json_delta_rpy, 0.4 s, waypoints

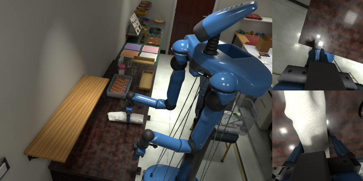R 359 -366 40, -1 -1 -100, -43 -90 1, 94. L 463 114 141, 24 -13 -96, -31 -95 5, 17. Base. Camera 789 891 1247, -29 -77 -57, -95 30 7

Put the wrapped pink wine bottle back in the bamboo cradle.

{"right": {"position": {"x": 0.3, "y": 0.6, "z": -3.6}, "rotation": {"roll": 0.0, "pitch": -0.1, "yaw": 0.0}}, "left": {"position": {"x": 0.0, "y": 0.0, "z": -0.1}}, "base": {"forward": 0.1, "left": 0.1, "turn_left": 0.0}}
